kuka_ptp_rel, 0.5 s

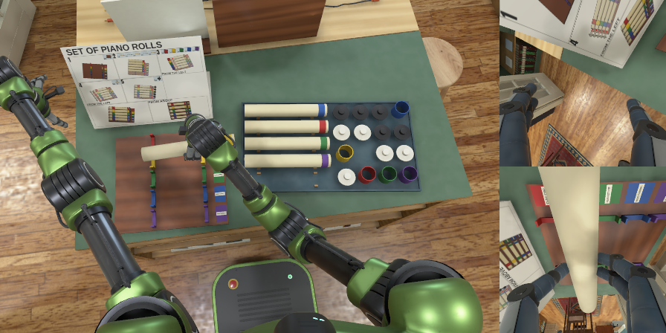R joints -39 32 91 -11 -81 -139, 572 190 142, -1 32 -95, -100 -3 0, 37, tips 0 -27 144, 12 27 147, -12 26 146. L joints 31 71 27 0 -109 -15, 746 586 195, 49 8 -87, -83 -26 -49, 126, tips 0 75 145, 12 -74 147, -12 -74 147. Torso joints 608. Base. Camera 159 47 1194, 30 -3 -95, -12 -99 0

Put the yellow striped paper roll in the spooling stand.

R: PTP_REL {A1 -4.90, A2 7.03, A3 -20.98, A4 -7.83, A5 10.06, A6 12.33}
R: GRIP(22.0)
L: PTP_REL {A1 -0.10, A2 -0.19, A3 0.51, A4 -0.04, A5 -0.29, A6 0.10}
